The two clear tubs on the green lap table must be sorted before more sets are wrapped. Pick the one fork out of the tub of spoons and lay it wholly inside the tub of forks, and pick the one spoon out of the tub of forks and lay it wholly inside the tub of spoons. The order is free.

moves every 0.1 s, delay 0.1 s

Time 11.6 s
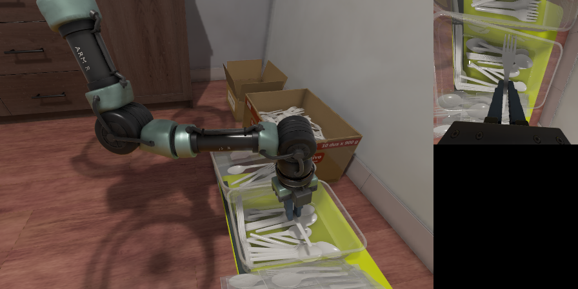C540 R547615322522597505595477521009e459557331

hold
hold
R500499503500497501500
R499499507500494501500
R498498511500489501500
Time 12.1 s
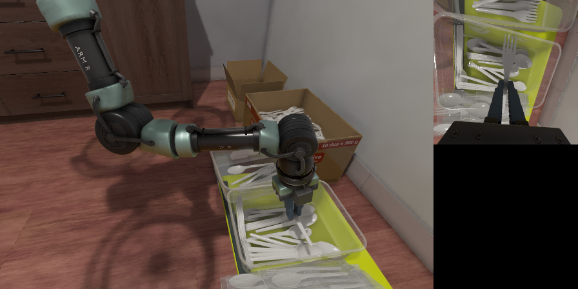C540 R547615323521598506594478525009e459557331

R498498515500485502500
R498497516500483502500
R497497517500483502500
R497496517500483502500
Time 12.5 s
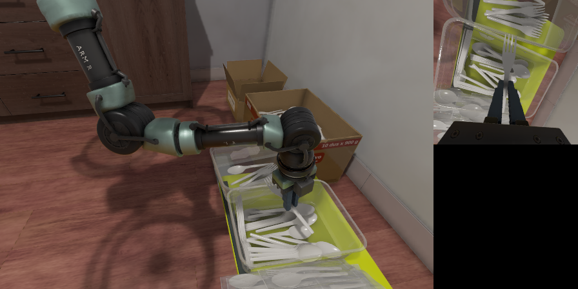C540 R546614329517598510587480545009e461556330

R497497517499482502500
R497497516499482502500
R497497516500483502500e507496493
R497497516500483502500
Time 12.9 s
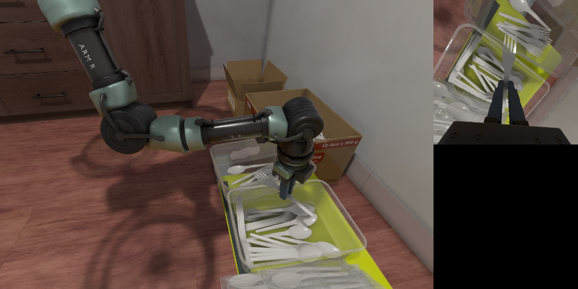C540 R545613336511599512573483566009e463555328

R497497516499482502500
R497498517499482502500
R497499516499482502500
R497500516499483502500
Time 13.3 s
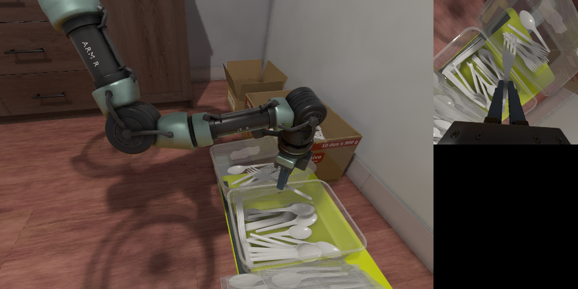C540 R544612344504599513553486584009e466553327

R497500516498483502500
R497501516498482501500
R497502516499482501500
R497503516499483501500e510495498
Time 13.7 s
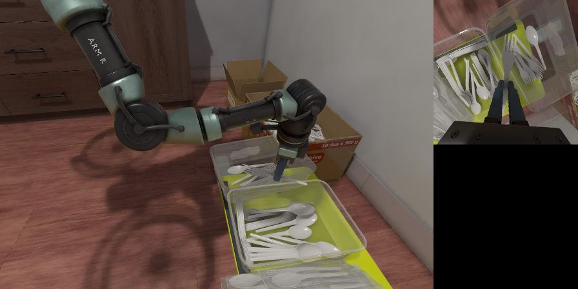C540 R542612351499599511528490595009e470552327

R498503516498483501500
R498502515498482501500
R497502516498482501500
R498502515498483501500
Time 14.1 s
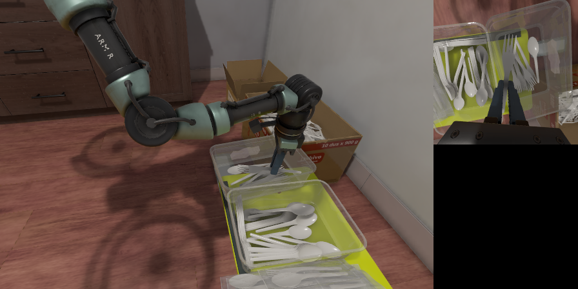C540 R541613358495600507502493600009e474550327

R498503515498483501500
R498508515498483500500
R498514514499484500500
R499524509499489500500
